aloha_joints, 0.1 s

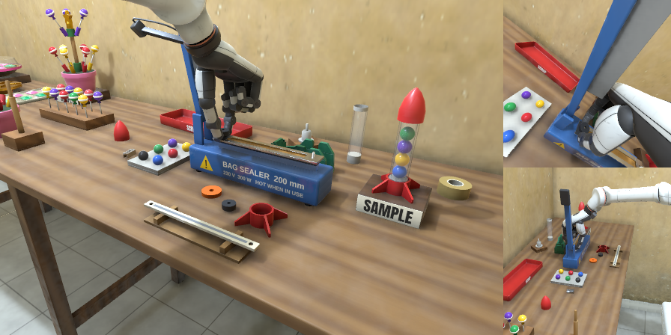R joints 24 9 94 5 51 -45, 654 -195 102, 0 0 -100, 100 -5 0, 10, tips 18 42 176, 24 83 178, 9 63 99, -14 59 88, -31 58 79. Torso joints 262. Base. Camera 59 -600 344, 79 45 -42, 49 -87 0
[0.427, 0.160, 1.632, 0.092, 0.888, -0.779, 0.07, 0.018, 0.042, 0.176, 0.024, 0.083, 0.178, 0.009, 0.063, 0.099, -0.014, 0.059, 0.088, -0.031, 0.058, 0.079, 0.262, 0.000, 0.000, 0.000]

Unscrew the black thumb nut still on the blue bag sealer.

[0.429, 0.161, 1.631, 0.091, 0.889, -0.782, 0.00, 0.016, 0.062, 0.172, 0.030, 0.064, 0.172, 0.009, 0.063, 0.098, -0.014, 0.059, 0.089, -0.030, 0.058, 0.078, 0.262, 0.000, 0.000, 0.000]
